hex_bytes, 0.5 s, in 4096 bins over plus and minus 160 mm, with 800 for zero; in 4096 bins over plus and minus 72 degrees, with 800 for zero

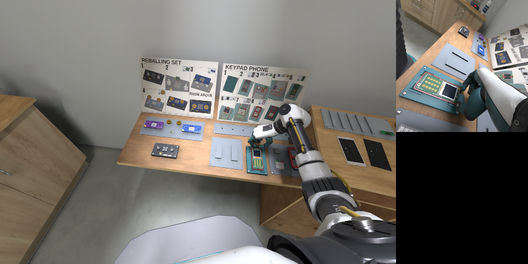R 280 669 444, -1 100 -9, -97 1 26, 1, tips 18 34 106, 18 57 108, 6 43 69, -10 41 61, -21 40 55. Base. Camera 701, 0 78 63, 100 0 0

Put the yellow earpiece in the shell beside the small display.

8187F38CC80280C7C6FFF800800800800800800800800800800800800800800800800800800
